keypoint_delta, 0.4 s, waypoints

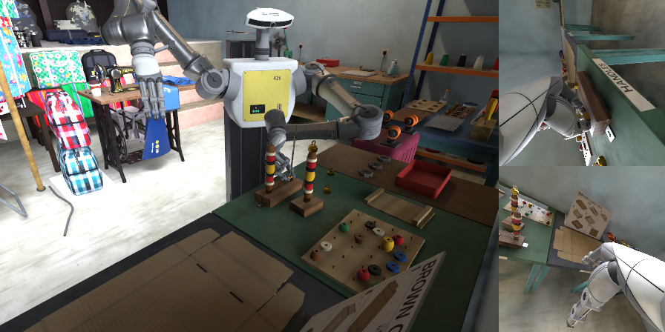R -260 227 820, 0 100 0, 34 0 -94, 104, tips 9 -10 133, 25 112 135, 7 113 135, -11 113 131. L 139 462 856, 58 59 -56, 68 3 74, 6, tips 16 -35 134, 18 -66 136, 7 -48 67, -11 -46 60. Base. Camera 1305, 1 44 90, 100 -1 0

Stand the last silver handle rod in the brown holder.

R500500500 L501500499502501504496500497t499505500i499495500m500500501r500500501 B500500500
